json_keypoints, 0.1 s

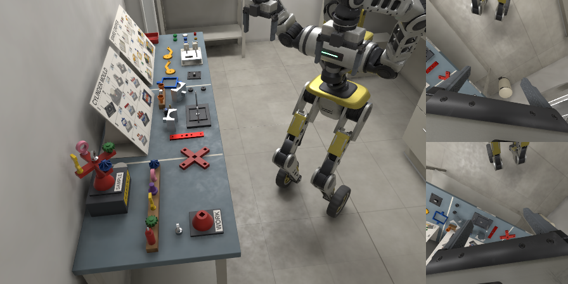R 360 -181 362, 0 0 -100, 0 100 0, 110. L 437 160 381, 0 0 -100, 0 100 0, 110. Base. Camera 1359 511 915, -53 -51 -67, -67 75 -4
{"right": {"points": [360.4, -181.5, 482.1, 360.4, -246.5, 362.1, 360.5, -116.5, 362.1]}, "left": {"points": [437.1, 159.9, 500.6, 437.2, 224.9, 380.6, 437.2, 94.9, 380.7]}, "base": [0.0, 0.0, 0.000]}

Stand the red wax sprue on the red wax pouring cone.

{"right": {"points": [360.4, -181.5, 482.4, 360.5, -246.5, 362.4, 360.5, -116.5, 362.4]}, "left": {"points": [437.1, 159.9, 500.8, 437.2, 224.9, 380.8, 437.2, 94.9, 380.8]}, "base": [5.5, 0.0, 0.003]}
